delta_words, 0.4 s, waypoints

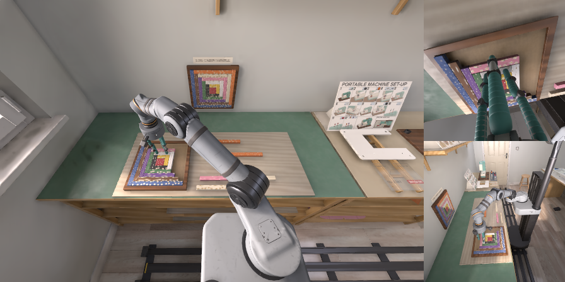R -275 669 490, 0 100 0, 86 0 50, 45. Base. Head 0 50. Camera 1519, 0 77 64, 100 0 0

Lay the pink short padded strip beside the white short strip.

R right 2 up 12 tipleft 1 open 3 B500501500
